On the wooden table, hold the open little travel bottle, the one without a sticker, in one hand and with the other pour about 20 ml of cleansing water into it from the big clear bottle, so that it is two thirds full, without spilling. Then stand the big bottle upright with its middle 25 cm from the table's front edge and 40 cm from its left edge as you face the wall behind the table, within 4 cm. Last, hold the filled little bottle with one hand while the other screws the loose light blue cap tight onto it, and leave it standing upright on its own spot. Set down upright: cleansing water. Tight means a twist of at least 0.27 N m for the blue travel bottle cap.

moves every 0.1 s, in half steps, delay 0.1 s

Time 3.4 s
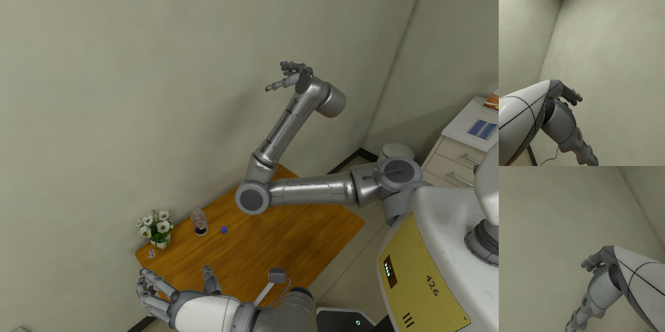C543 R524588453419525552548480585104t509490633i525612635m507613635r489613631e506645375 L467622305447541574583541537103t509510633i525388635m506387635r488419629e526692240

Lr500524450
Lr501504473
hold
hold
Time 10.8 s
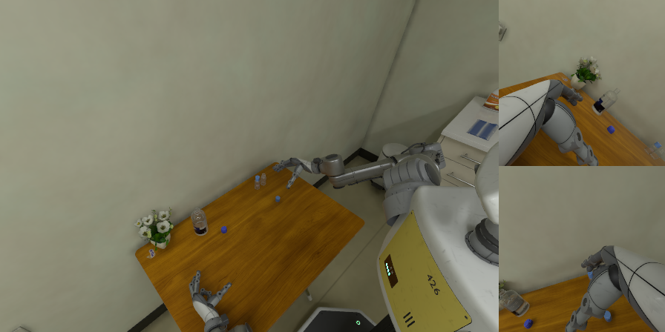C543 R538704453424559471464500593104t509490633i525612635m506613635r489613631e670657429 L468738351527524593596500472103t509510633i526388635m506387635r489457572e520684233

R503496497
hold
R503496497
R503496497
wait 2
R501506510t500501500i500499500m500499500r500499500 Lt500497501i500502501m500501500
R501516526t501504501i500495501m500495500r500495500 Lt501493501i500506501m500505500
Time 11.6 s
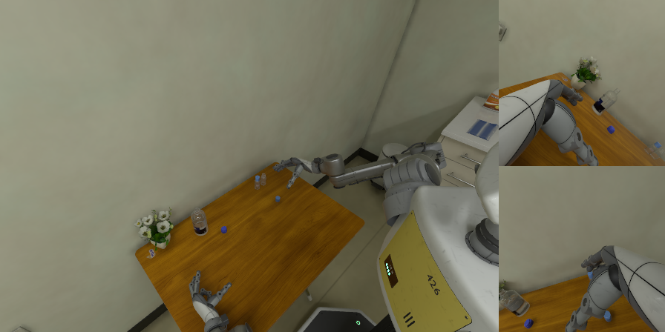C543 R539704452424559471464500593104t509490633i525612635m506613635r489613631e670656429 L468738351527524593596500472103t509510633i526388635m506387635r489457572e520684233

R501526544t501508500i500492500m500492500r500492500 Lt502490501i500509501m500508500
R500536558t502510500i500491500m500490500r500490500 Lt502490500i500508499m500510500
R501544571t502510500i500491500m500489500r500490500 Lt501491500m500511500
R500548577t502510500i500490500m500489500r500489500 Lt501491500m500511500
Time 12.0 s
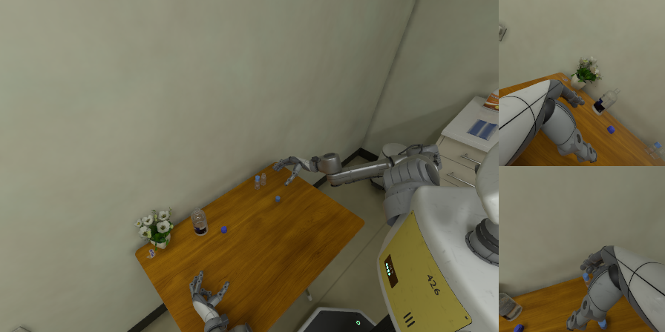C543 R538709461425559471464500593089t510498634i525603635m506605635r489605631e667660430 L468738351527524593596500472086t510500634i526399638m506395635r489457572e520684233

R502550578t501506500i500495500m500495500r500495500 Lt501496500i500503499m500505500
R502550578t501505500i500496500m500495500r500495500 Lt500497500i500505500m500505500
R500550579t500501500i500499500m500499500r500497500 Lt500498500i500506500
R499548578t500506500i500497500m500498500r500497500 Lt500498500i500506500
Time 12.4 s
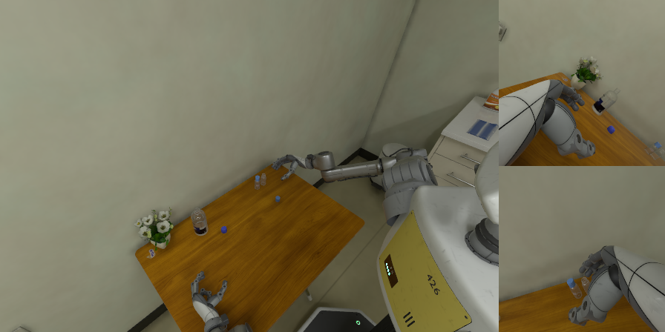C543 R538721478424558470464501593071t512508634i525595636m506595635r489595631e660666432 L468738351527524593596500472072t512492634i526403635m506405635r489457572e520684233

R499544572t500501500i500499500m500499500r500499500 Lt500497500i500502500m500502500r501500499
R501538562t500502500r500499500 Lt500501500i500502500r501500500
R503526546t500499500i500499500m500498500 Lt500500499
R502516527 Lt500494499i500505500m500503499r500500499
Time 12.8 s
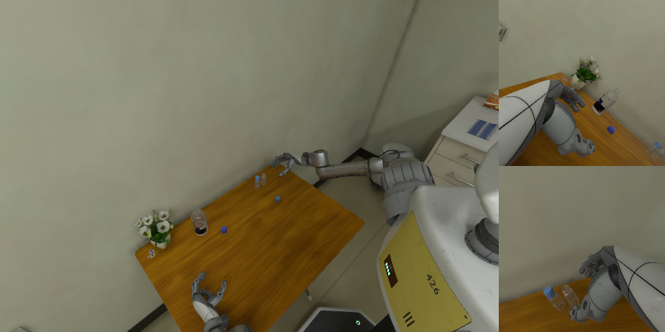C543 R538731494424558470464501593066t512511634i525593636m506593635r489593631e650672436 L468738351527524593596500472066t512490634i526407635m506408635r489457571e520684233

R501506513m500499500 Lt500500499i500501500m501500500r499500500
Lt500501500i500499500
Li500498500
Lm500499500
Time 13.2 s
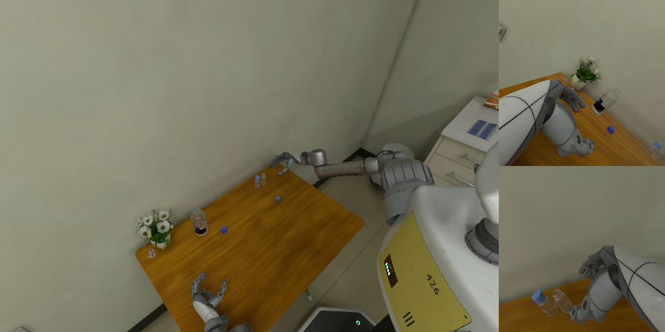C543 R538733498424558471464500593066t512510634i525592636m506592635r489592631e647673437 L468738351527524593596500472063t512489633i526409635m507409635r489457571e520684233

R502498499503500500500
hold
L503496497
R503496497 L503494497
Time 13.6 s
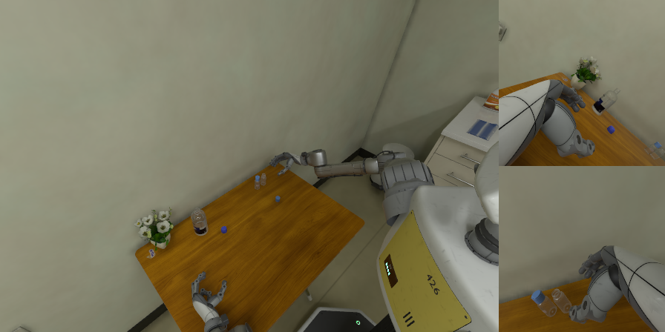C543 R538734498424559471464499593066t512510634i525592636m506592635r489592631e647673437 L468738351527524593596500472065t512490634i526409635m507408635r489457571e520684233

L503496497
hold
hold
hold
R488508492t501504500i500497500m500496500r500497500
